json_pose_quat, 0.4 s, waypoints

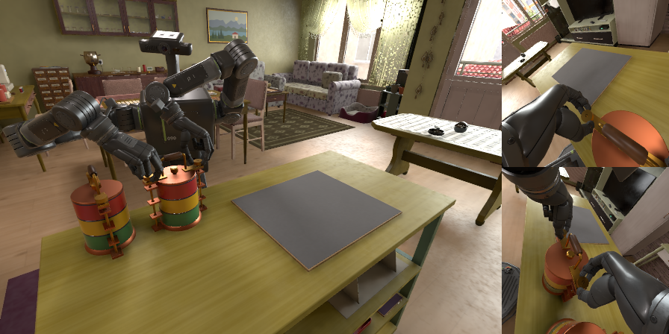R 511 -130 182, -19 8 -98, 38 92 0, 20, tips 15 31 123, 23 66 125, 6 65 125, -10 40 64, -21 39 58. L 449 16 182, 20 -4 -98, -18 -98 0, 20, tips 16 -30 123, 23 -65 125, 6 -65 124, -10 -41 64, -21 -40 58. Base. Camera 1186 -70 508, -85 30 -43, 33 94 1
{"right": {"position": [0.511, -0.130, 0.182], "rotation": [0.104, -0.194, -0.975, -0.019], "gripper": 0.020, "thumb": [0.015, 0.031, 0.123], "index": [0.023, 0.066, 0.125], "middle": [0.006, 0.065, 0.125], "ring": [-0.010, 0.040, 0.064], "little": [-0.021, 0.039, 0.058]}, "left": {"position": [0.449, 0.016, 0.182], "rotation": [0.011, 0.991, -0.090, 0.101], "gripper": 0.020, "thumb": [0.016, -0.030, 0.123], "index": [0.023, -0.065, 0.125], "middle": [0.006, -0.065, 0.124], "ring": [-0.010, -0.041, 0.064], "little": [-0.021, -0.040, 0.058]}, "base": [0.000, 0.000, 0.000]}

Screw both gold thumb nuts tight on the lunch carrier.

{"right": {"position": [0.509, -0.130, 0.183], "rotation": [0.088, -0.555, -0.825, -0.056], "gripper": 0.004, "thumb": [0.017, 0.052, 0.117], "index": [0.022, 0.054, 0.122], "middle": [0.006, 0.055, 0.121], "ring": [-0.010, 0.040, 0.060], "little": [-0.020, 0.040, 0.055]}, "left": {"position": [0.448, 0.018, 0.183], "rotation": [0.049, 0.880, -0.464, 0.091], "gripper": 0.004, "thumb": [0.016, -0.051, 0.116], "index": [0.022, -0.056, 0.122], "middle": [0.006, -0.055, 0.121], "ring": [-0.010, -0.041, 0.061], "little": [-0.020, -0.041, 0.055]}}
